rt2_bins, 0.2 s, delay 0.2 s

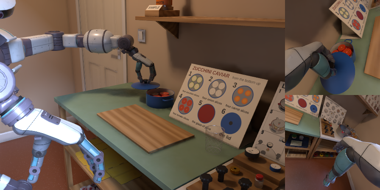R 490 -490 186, 0 0 -100, 100 0 0, 119, tips 21 -14 152, 30 130 154, 6 130 155. L 799 498 131, 0 0 -100, -97 23 0, 22, tips 21 -37 153, 30 -79 154, 5 -79 154. Base. Camera 608 -1015 543, 11 94 -32, 99 -12 0

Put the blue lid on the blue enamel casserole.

0 128 128 128 128 128 128 0 128 128 128 128 128 128 128 128 128 150 107 127 130 135 128 239 128 128 128 128 128 128 128 128 128 128 128 128
